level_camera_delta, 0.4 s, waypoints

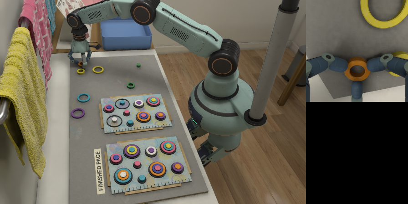R -295 821 1131, -1 100 0, -55 -1 -83, 33, tips 0 -24 133, 21 12 133, -21 12 133. Base. Camera 839, 6 68 73, 100 -9 0

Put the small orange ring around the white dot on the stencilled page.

R500497500500500500484t500503498i494497497m506497497 B500500500
